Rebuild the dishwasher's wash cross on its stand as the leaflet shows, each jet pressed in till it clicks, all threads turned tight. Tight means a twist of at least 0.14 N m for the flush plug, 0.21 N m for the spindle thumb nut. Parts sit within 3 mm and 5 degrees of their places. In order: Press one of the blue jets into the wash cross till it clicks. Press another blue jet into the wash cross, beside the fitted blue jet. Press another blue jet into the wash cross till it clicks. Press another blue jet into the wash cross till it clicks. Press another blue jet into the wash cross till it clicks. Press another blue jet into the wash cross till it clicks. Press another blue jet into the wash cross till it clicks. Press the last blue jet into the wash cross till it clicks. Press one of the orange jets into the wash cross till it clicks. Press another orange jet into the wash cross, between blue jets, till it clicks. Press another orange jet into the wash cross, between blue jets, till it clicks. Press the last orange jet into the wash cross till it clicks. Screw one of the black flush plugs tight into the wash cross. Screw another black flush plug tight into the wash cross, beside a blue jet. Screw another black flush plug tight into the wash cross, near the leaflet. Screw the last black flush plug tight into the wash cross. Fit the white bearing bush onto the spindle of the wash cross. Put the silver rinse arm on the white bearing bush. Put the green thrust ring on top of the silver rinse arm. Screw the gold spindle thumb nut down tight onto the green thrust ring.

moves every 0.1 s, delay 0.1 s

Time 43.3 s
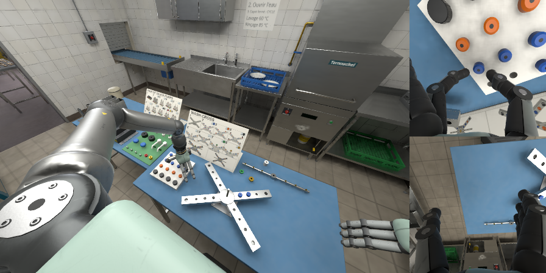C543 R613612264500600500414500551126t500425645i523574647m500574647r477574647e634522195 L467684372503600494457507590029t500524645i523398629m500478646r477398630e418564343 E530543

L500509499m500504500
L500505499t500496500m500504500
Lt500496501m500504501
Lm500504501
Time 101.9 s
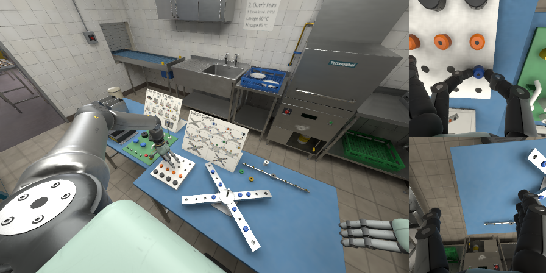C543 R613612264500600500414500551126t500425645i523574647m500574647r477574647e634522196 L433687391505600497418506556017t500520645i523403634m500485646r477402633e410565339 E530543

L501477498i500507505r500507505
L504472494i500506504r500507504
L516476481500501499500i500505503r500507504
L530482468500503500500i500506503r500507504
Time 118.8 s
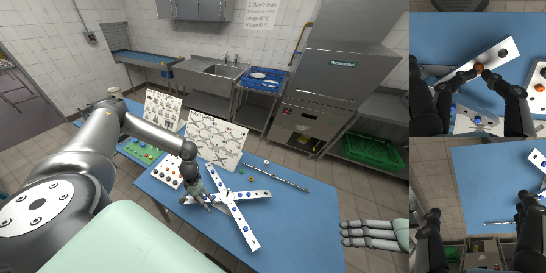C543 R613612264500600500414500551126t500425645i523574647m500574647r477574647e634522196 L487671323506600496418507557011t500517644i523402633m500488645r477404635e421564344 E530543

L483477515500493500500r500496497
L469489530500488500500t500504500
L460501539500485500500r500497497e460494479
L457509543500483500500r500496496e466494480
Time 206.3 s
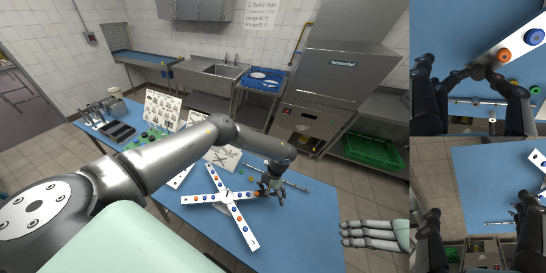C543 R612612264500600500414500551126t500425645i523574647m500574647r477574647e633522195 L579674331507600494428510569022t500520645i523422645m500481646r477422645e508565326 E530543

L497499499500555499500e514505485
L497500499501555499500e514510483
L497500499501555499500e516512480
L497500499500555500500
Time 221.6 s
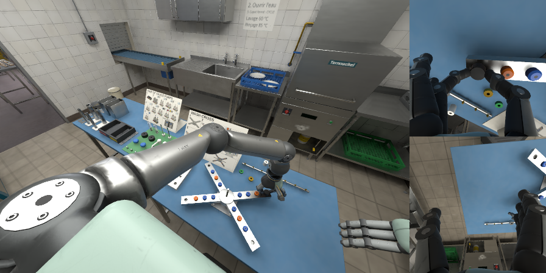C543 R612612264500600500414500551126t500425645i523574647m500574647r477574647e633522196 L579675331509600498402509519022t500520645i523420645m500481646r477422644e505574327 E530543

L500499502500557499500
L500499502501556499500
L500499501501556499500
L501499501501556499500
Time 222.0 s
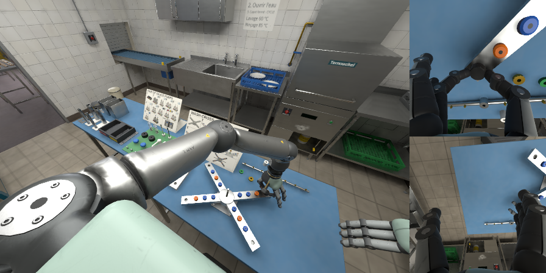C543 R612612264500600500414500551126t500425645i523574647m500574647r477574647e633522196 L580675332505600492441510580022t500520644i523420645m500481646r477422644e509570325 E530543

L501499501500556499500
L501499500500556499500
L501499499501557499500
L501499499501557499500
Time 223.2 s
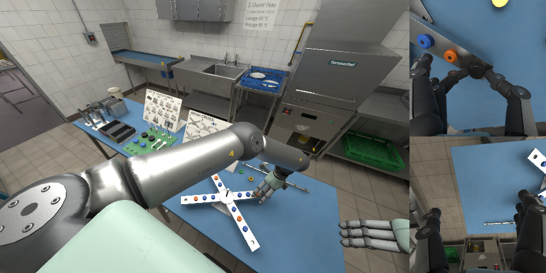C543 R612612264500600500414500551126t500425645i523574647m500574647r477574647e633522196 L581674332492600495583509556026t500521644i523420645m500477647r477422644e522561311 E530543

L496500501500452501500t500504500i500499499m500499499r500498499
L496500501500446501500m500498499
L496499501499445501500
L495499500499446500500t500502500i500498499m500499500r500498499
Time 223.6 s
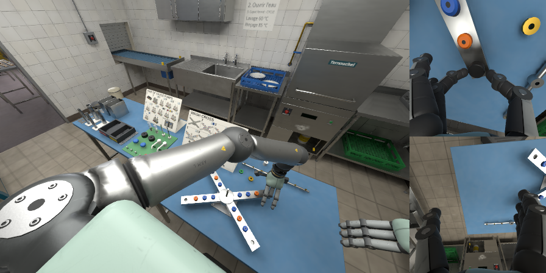C543 R612612264500600500414500551126t500425645i523574647m500574647r477574647e633522196 L580674332498600490514510598031t500524644i523419644m500476646r477421644e517569316 E530543

L495498500500447500500t500502501i500489494r500491495
L496498499500449501500i500484490r500484491
L497499498499446501500t500502501i500485490
L497500498499445500500t500501500i500488491r500490494
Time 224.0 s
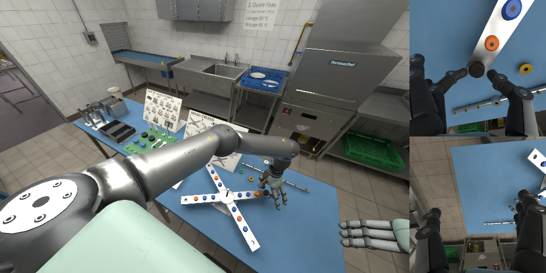C543 R612612264500600500414500551126t500425645i523574647m500574647r477574647e633522196 L580674332504600492447509584033t500526645i523408637m500475646r477409638e511572322 E530543

L497499499500444500500r500491494
L497498499500445500500i500495496r500493495e491510505
L498499498500444500500
L498499498499444500500r500498498
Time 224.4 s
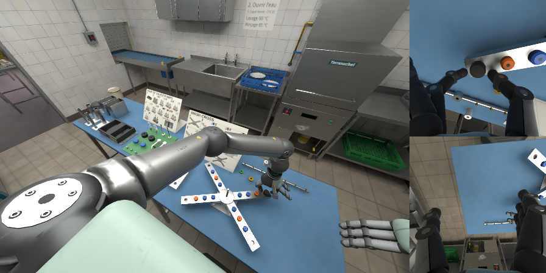C543 R612612264500600500414500551126t500425645i523574647m500574647r477574647e633522195 L579674332509600499402509516034t500526645i523398630m500475646r477398630e504578327 E530543

L498499498499444500500
L499499498500445500500
L499500497500444501500r500497497
L499500498499448501500t500497500m500502500r500498498
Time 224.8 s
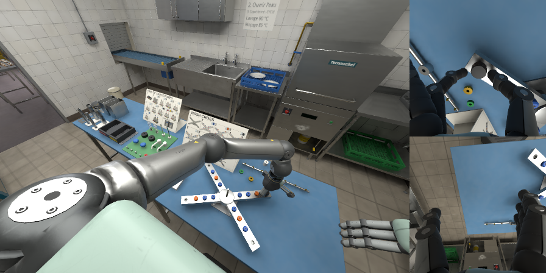C543 R612612264500600500414500551126t500425645i523574647m500574647r477574647e633522196 L580674331507600506423510437034t500526645i523397629m500475646r477400631e503584325 E530543

L499500498500456500500t500495500m500504500
L498500499500468500500
L498499499500485500500t500495500m500504500
Lt500501500m500504500r500497497
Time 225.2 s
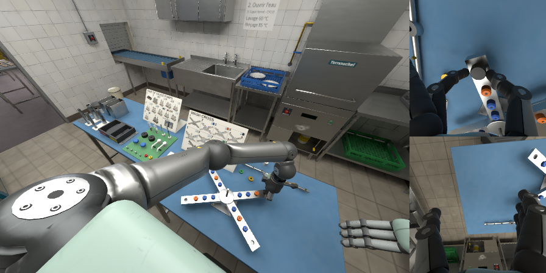C543 R612612264500600500414500551126t500425645i523574647m500574647r477574647e633522196 L579674331503600509471509405026t500523645i523397629m500479646r477401632e506587320 E530543

Lt500501500m500504501
Lt500498499m500501500
L499499499500507500500t500490497i500502502m500509497r500499499e501495501
L498499499500521499500t500485495i500505504m500517493r500502501
L498499500500535499500t500484494i500508506m500521491r500505504
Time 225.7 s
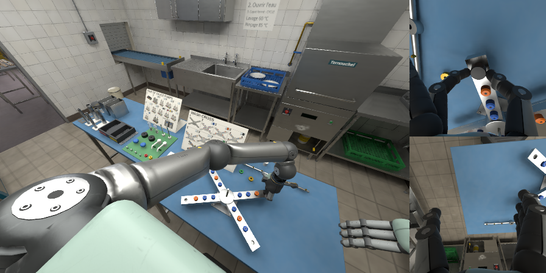C543 R612612264500600500414500551126t500425645i523574647m500574647r477574647e633522196 L580674331503600509463509407023t500522645i523398630m500481646r477402633e505586322 E530543

L498499501500546499500t500484494i500507505m500521491r500505504
L498498501501552499500t500485495i500506505r500504503
L498498501501555500500i500507504r500503502
L498499502500554500500i500507504e502486504
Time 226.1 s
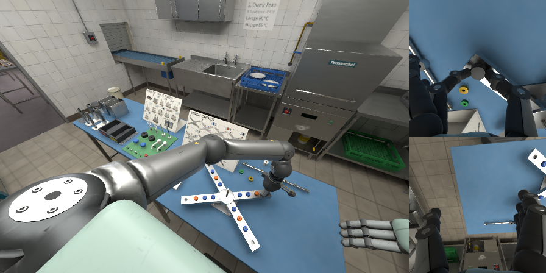C543 R612612264500600500414500551126t500425645i523574647m500574647r477574647e633522196 L580675331509600505412510454022t500521644i523406636m500481646r477409638e503583326 E530543

L499499502500554499500i500507504
L499499502501554499500i500507504r500502501
L499499502501554499500i500507504r500502501
L499499501500553500500i500507504r500503502
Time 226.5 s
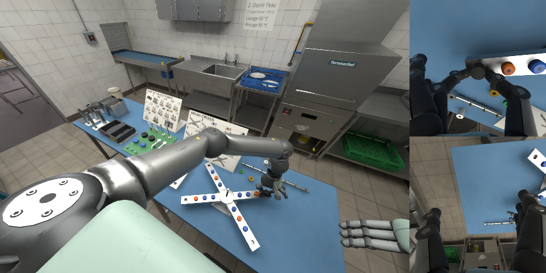C543 R612612264500600500414500551126t500425645i523574647m500574647r477574647e633522196 L580675331509600497406509534022t500520644i523416642m500481646r477412640e505577327 E530543

L500499501500553500500i500506503r500504502
L500499501501554499500
L500499500501554499500e521487482
L500499500500554499500m500522491r500503501
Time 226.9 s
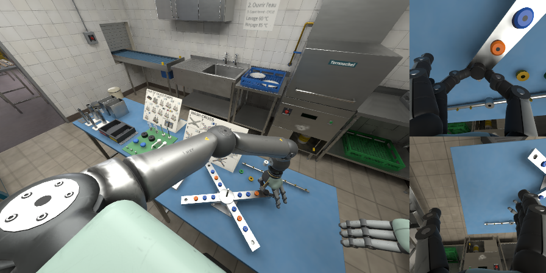C543 R612612264500600500414500551126t500425645i523574647m500574647r477574647e633522196 L580675332503600491461510592022t500520644i523422645m500481646r477416643e512572321 E530543

L500499500500554499500
L500499499501551499500r500504502
L500499499501543499500r500504502
L500499499501531500500t500493498m500513496r500502501
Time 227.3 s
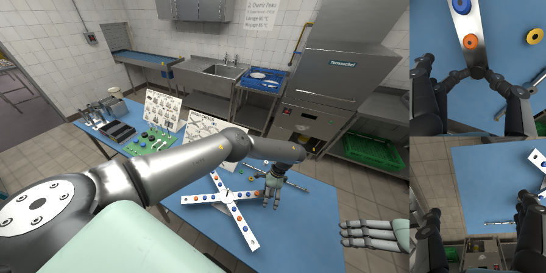C543 R612612264500600500414500551126t500425645i523574647m500574647r477574647e633522196 L580675332496600491536510593022t500520644i523422645m500480646r477420644e519569314 E530543

L499498499501515500500t500499500m500501500r500498499
L499498499500498499500t500501500m500500499
L499498500500481499500t500501500m500500499
L498499500500468500500t500501500
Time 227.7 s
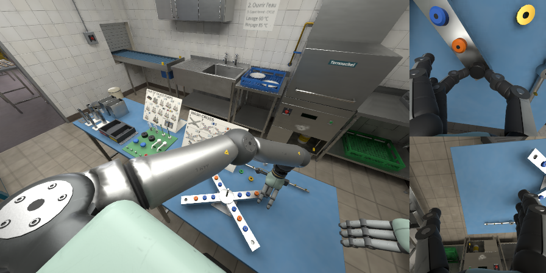C543 R612612264500600500414500551126t500425645i523574647m500574647r477574647e633522196 L580674332495600492548510587025t500520645i523422645m500478647r477419644e519568314 E530543

L497499499500458500500t500502500m500501500
L496499500500453500500t500504500m500498500
L495499500499452501500
L495499499499452501500
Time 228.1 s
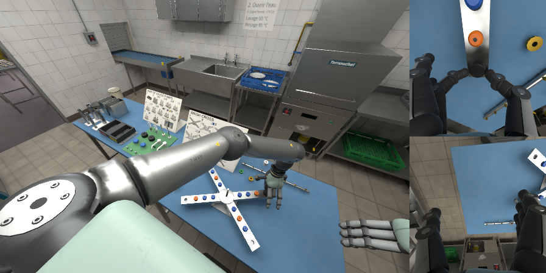C543 R612612264500600500414500551126t500425645i523574647m500574647r477574647e633522196 L580674332501600491486509599028t500523645i523422645m500477646r477419644e513572320 E530543

L496499499500452500500t500502500i500488493r500490494
L497498499500451500500t500502500i500486492r500486492e486508511
L497499499499452500500i500486492r500485490
L497499499499451500500i500488492r500489491
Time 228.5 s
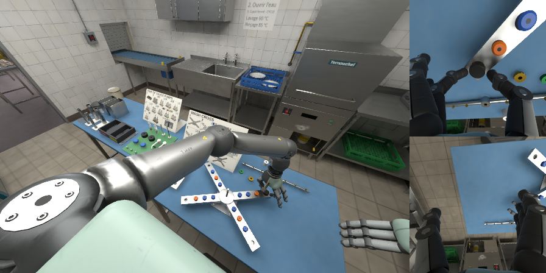C543 R612612264500600500414500551126t500425645i523574647m500574647r477574647e633522196 L580674332506600494430509570032t500525645i523414641m500476646r477411639e507575325 E530543

L497500498499452500500t500501500i500490493r500495496
L498499498500455500500t500497500i500490492m500502500r500493494
L498500499500461501500t500495500i500494495m500504500
L498500498500473500500
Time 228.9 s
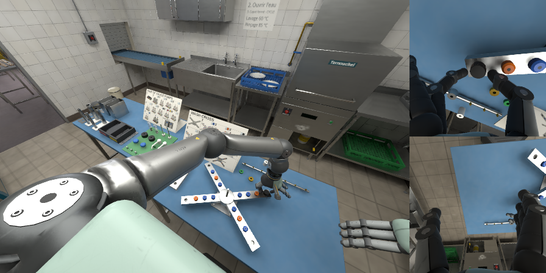C543 R612612264500600500414500551126t500425645i523574647m500574647r477574647e633522196 L579675331510600499401510506032t500526645i523401632m500476646r477402633e503580327 E530543

L498499498500487500500t500495500m500504500
L498499499t500501500m500504500
Lt500498499m500503499
Lt500492497i500504503m500511496r500501501
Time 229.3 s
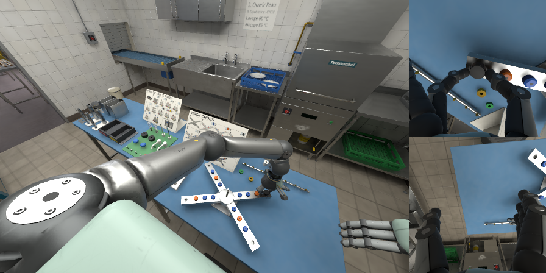C543 R612612264500600500414500551126t500425645i523574647m500574647r477574647e633522196 L579675331509600502402509481025t500522645i523398629m500479647r477399630e502582326 E530543

L499499499500505500500t500486495i500506505m500519493r500504504
L499499499500515499500t500485495i500506505m500521492r500507506
L499499498500525499500t500485495i500506505r500507506
L499499498500533500500i500506505r500506505e507489498
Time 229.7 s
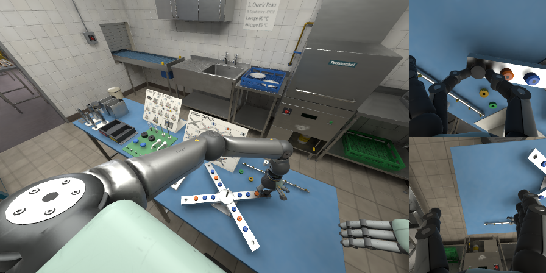C543 R612612264500600500414500551126t500425645i523574647m500574647r477574647e633522196 L579675331509600501401509491022t500521644i523403633m500482646r477402633e502582326 E530543

L499499498500535500500i500507505m500520492r500506504
L499499498500532500500i500507504
L498499497500523500500i500507504
L498499497500511499500i500507504r500499499
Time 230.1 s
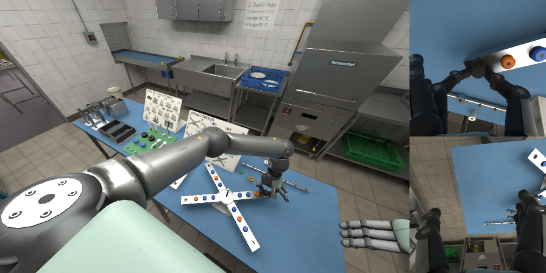C543 R612612263500600500414500551126t500425645i523574647m500574647r477574647e633522195 L580675331508600496408509538021t500520644i523411639m500482646r477412641e505577326 E530543

Li500507504
L498499497500501500500
Li500505502
hold
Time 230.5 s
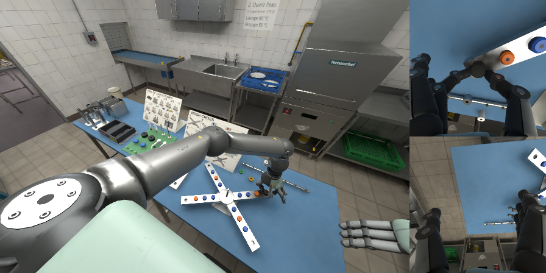C543 R612612263500600500414500551126t500425645i523574647m500574647r477574647e633522195 L580675332509600496412510546021t500520644i523418643m500482646r477416643e505577326 E530543

Lt500492497i500501500m500512496r500497498
Lt500499500i500498499m500501500r500499500
L497498496t500501500i500497499m500499500
hold
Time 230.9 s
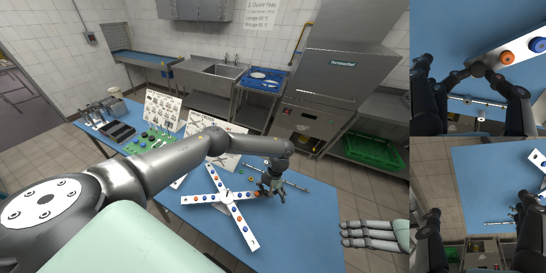C543 R612612263500600500414500551126t500425645i523574647m500574647r477574647e633522195 L580674331508600496412509546024t500522645i523419644m500480646r477416643e505577326 E530543

L498500498t500491497i500480487m500513496r500483487
Lt500481493i500486491m500528488r500487491
Lt500472487i500495497m500539478r500495496
L498500499i500507504r500505503
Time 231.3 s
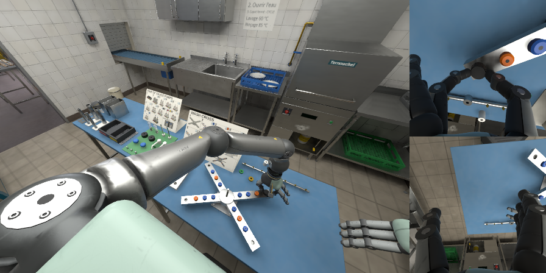C543 R612612264500600500414500551126t500425645i523574647m500574647r477574647e633522196 L580675331508600496412509547021t500521645i523405635m500482646r477404635e505577326 E530543

L498500499500506500500t500472487i500507504r500507505
L498500499500517500500i500507504m500536479r500507504
L499501499500525500500i500506504r500507504
L499501499501529500500i500505503m500536480r500506504
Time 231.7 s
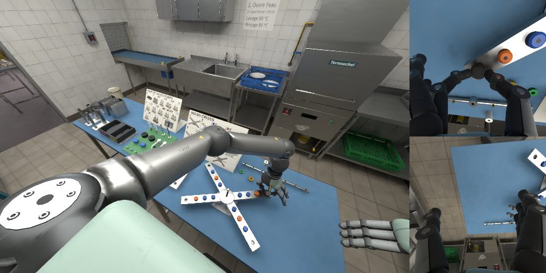C543 R612612264500600500414500551126t500425645i523574647m500574647r477574647e633522196 L580674331507599493424510564018t500521645i523415641m500485644r477414641e507576326 E530543

L499501500501525500500t500473487i500506503m500533483r500507504
Li500506503
L499503499500504500500t500473487m500534482r500502501
Lt500474487m500534481r500501500
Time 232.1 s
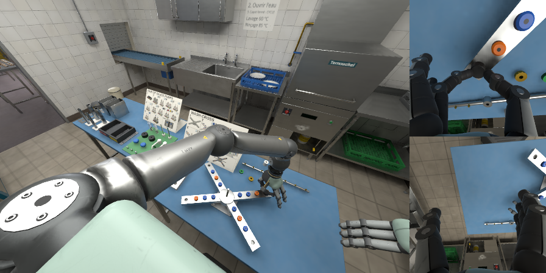C543 R612612264500600500414500551126t500425645i523574647m500574647r477574647e633522196 L580674331506600492439510579016t500519644i523421645m500485644r477419644e508574325 E530543

hold
Lt500486494m500521491
L499503498t500499500i500499500m500502499
L499502498t500502501m500499500r500499500
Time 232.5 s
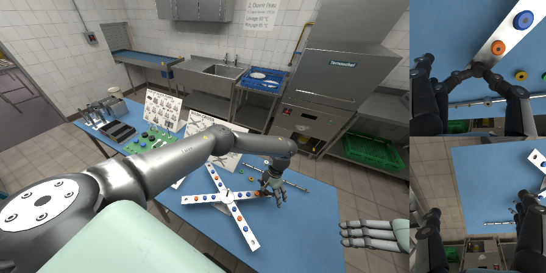C543 R613612264500600500414500551126t500425645i523574647m500574647r477574647e633522196 L580674332506600492440510579016t500518643i523422645m500484645r477420644e509574325 E530543

hold
L498501499t500502500
L498499498m500498500
L498493499500500500500t500505500m500494500
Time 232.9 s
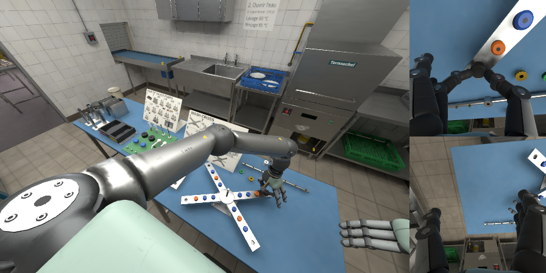C543 R612612264500600500414500551126t500425645i523574647m500574647r477574647e633522196 L580674331506600492440510580018t500520644i523421645m500484644r477419644e508574325 E530543

L498480499t500509501i500489494m500490501r500490494
L490472503500498500500i500483490m500491502r500484490
L473473509500494500500t500505501i500483489r500484489e474482526
L457481516500491500500i500487490r500490492e460481533
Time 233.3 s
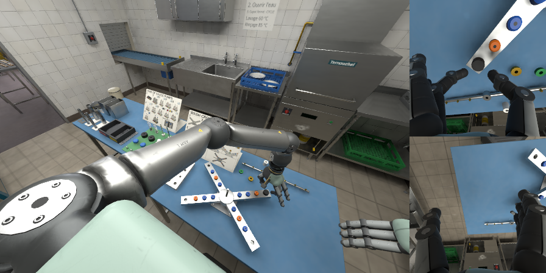C543 R612612264500600500414500551126t500425645i523574647m500574647r477574647e632522196 L577665332506600493438509578035t500527644i523409638m500475646r477407637e505570328 E530543

L448490519500490500500r500496496e452489532
L445497520499489500500i500493494r500492493e449498527
L445499520499488500500
L445498520500488500500i500496496
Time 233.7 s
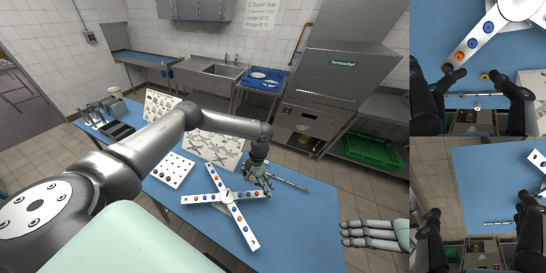C543 R612611264500600500414500551126t500425645i523574647m500574647r477574647e633522195 L555661340507600494427510567037t500528645i523400632m500474646r477402633e484564342 E530543

L444499519500488501500r500496497
L444499518499488501500
L444501517499488500500
L444502516500488500500e449497502
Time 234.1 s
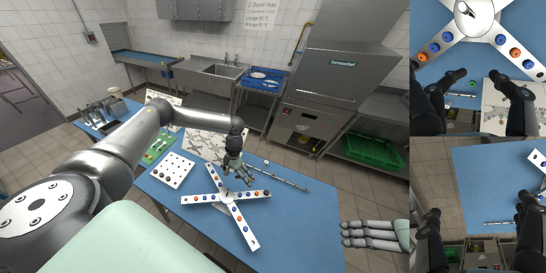C543 R612612263500600500414500551126t500425645i523574647m500574647r477574647e633522195 L531661349508600495415510552037t500528645i523398629m500474646r477398629e459565349 E530543

L443503514500488500500
L443504511500488500500
L442506508500488500500
L442507506500488500500
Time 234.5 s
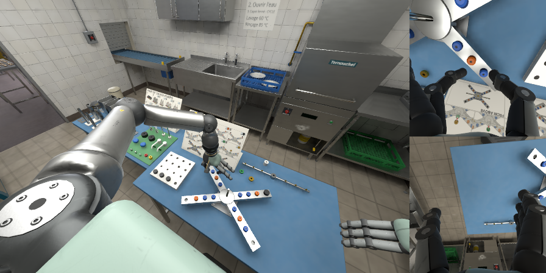C543 R613612263500600500414500551126t500425645i523574647m500574647r477574647e633522195 L503663355509600497406510534037t500528645i523398629m500474646r477397629e429565346 E530543

L443508504500488501500
L443509503500488501500
L443510501500488500500
L444510500500488500500
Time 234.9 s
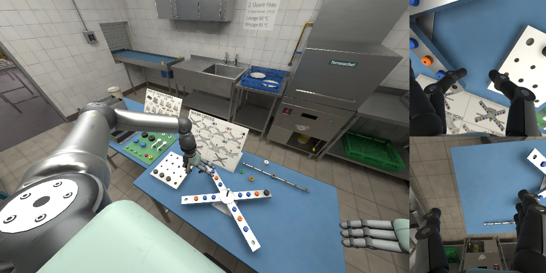C543 R613612264500600500414500551126t500425645i523574647m500574647r477574647e634522195 L479667356510600498402510516037t500528645i523398629m500474646r477397629e408565338 E530543

L442511500500488500500
L443510500500489500500
L446510500500489500500
L452509499500490500500
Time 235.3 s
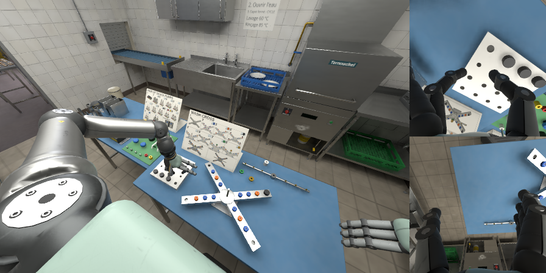C543 R613612264500600500414500551126t500425645i523574647m500574647r477574647e634522195 L457672356510600500400510500037t500528645i523398629m500474646r477397629e395563329 E530543

L462506499500492500500
L476503500500495500500
L490501499
L498500499
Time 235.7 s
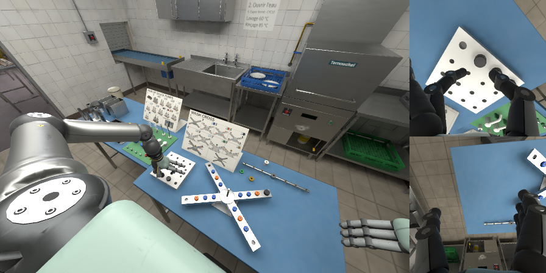C543 R613612264500600500414500551126t500425645i523574647m500574647r477574647e634522196 L443674356510600500401510490037t500528645i523398629m500474646r477397629e386561320 E530543

hold
hold
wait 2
L501499499
L502499499
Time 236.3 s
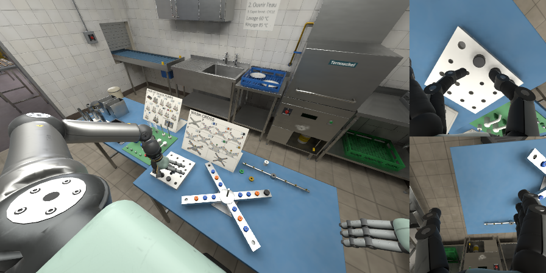C543 R613612264500600500414500551126t500425645i523574647m500574647r477574647e634522196 L443674356510600500401510490037t500528645i523398629m500474646r477397629e386561320 E530543

hold
hold
hold
L500507498501499500500m500501500
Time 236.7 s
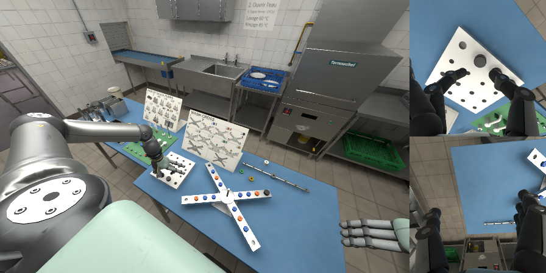C543 R613612264500600500414500551126t500425645i523574647m500574647r477574647e634522196 L443674356510600500401510490037t500528645i523398629m500474646r477397629e386561320 E530543

L500514497t500496499i500501501m500506499r500502502
L500516497t500499500i500499500m500501500r500501500
L500514499t500498500i500500501m500503500r500501501
L500511499t500500501i500499500m500498501r500499499
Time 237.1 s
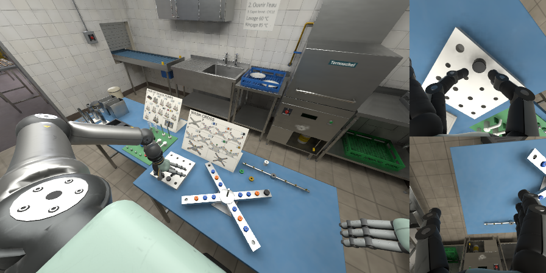C543 R613612264500600500414500551126t500425645i523574647m500574647r477574647e634522196 L444680356509600501401510489033t500527644i523397629m500476646r477399630e387563321 E530543

L499510498t500499500m500501500
L500510499t500496500m500504500e505501505
L500510499t500495500m500505500
hold
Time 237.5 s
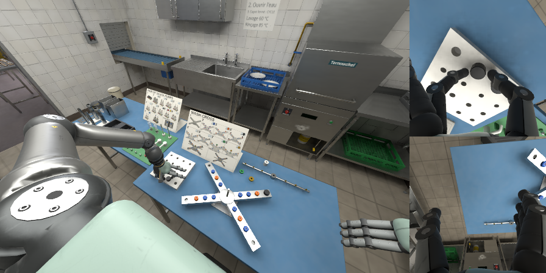C543 R613612264500600500414500551126t500425645i523574647m500574647r477574647e634522196 L444686356510600501401510489029t500525645i523397629m500478646r477397629e389565323 E530543

Lt500495500m500505500
Lt500499500m500503499
Lt500496498i500503503m500508497r500503503
Lt500492497i500506505m500513495r500506505
